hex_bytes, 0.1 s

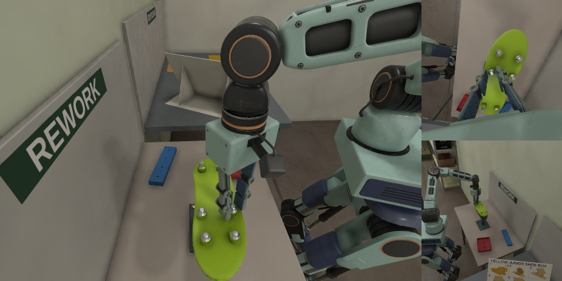R 51 343 270, 0 100 0, -82 0 -58, 25. Base. Camera 576, 1 58 81, 100 -2 0

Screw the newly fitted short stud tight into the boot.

8008008008027FF55CD0C800800800
